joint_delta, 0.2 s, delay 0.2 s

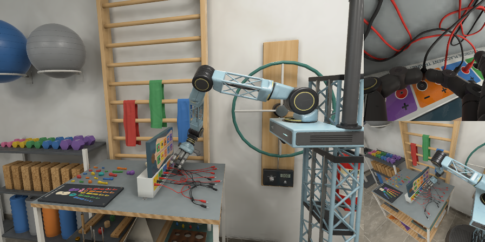R joints 5 71 -39 99 -76 -65 -10, 733 -267 865, 47 36 -80, 2 91 42, 4, tips 0 -15 158, 30 93 177, 0 12 161, -30 93 177. Torso joints 666. Camera 542 1211 1394, 10 -98 -15, -99 -10 -4

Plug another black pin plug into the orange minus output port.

R500502500480492504521496t500509494i500501500m500487493r500501500
